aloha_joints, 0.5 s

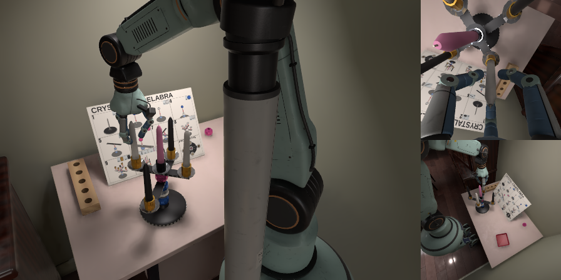R joints -13 9 105 -2 58 -53, 423 95 304, 0 0 -100, 40 92 0, 29, tips 0 -23 146, 20 11 146, -20 11 146. Torso joints 273. Base. Camera -165 403 769, 54 -59 -59, -70 -71 7
[-0.226, 0.158, 1.833, -0.042, 1.011, -0.917, 0.21, 0.000, -0.023, 0.146, 0.020, 0.011, 0.146, -0.020, 0.011, 0.146, 0.273, 0.000, 0.000, 0.000]

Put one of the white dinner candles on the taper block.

[-0.226, 0.174, 1.853, -0.044, 0.972, -0.915, 0.18, 0.000, -0.018, 0.146, 0.015, 0.009, 0.146, -0.015, 0.009, 0.146, 0.273, 0.000, 0.000, 0.000]
